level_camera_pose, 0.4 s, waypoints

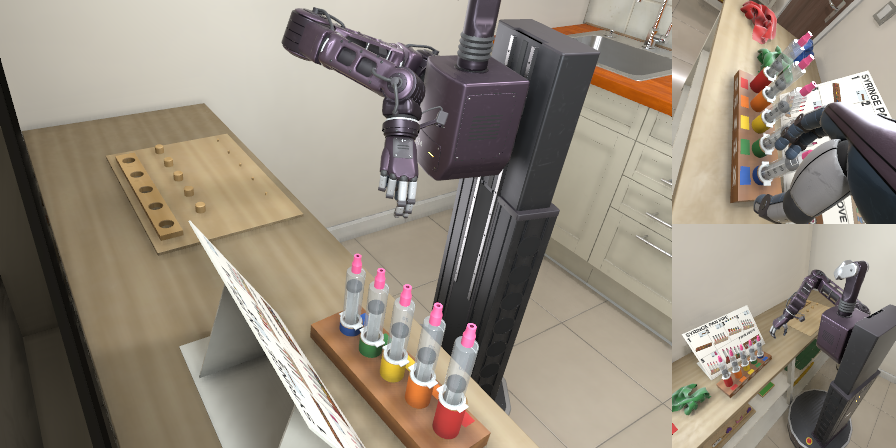R 146 522 844, -5 100 -1, 2 -1 -100, 43, tips 13 12 104, 20 67 105, 5 67 105, -9 34 55, -18 33 50. Base. Camera 765, 3 56 83, 100 -6 0
R537631461495600499502499400043t500500500i500500500m500500500r500500500l500500500 B500500500

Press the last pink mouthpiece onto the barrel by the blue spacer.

R538631463496600499502500400043
